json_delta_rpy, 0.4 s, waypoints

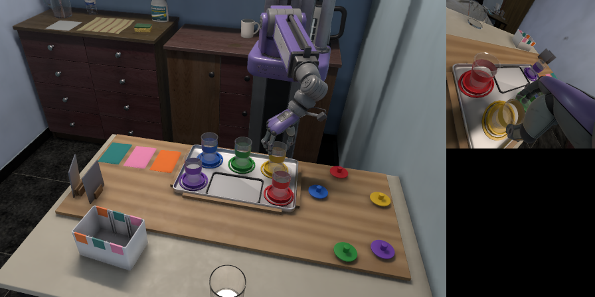R 592 101 952, 0 0 -100, 60 -80 0, 53, tips 15 11 123, 24 79 123, 6 79 123, -8 29 64, -17 31 56. Base. Camera 1564 181 1662, -77 -22 -60, -29 96 2

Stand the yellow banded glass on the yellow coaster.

{"arm": {"position": {"x": -0.1, "y": 0.0, "z": 0.1}, "grip": 0.64, "thumb": {"thumb_x": 0.0, "thumb_y": -4.1, "thumb_z": 0.0}, "index": {"index_x": 0.0, "index_y": 4.0, "index_z": -0.1}, "middle": {"middle_x": 0.0, "middle_y": 4.1, "middle_z": -0.1}, "ring": {"ring_x": -0.6, "ring_y": 0.0, "ring_z": 0.5}, "little": {"little_x": 0.6, "little_y": -0.3, "little_z": 1.4}}, "base": {"forward": -0.1, "left": -0.1, "turn_left": 0.0}}
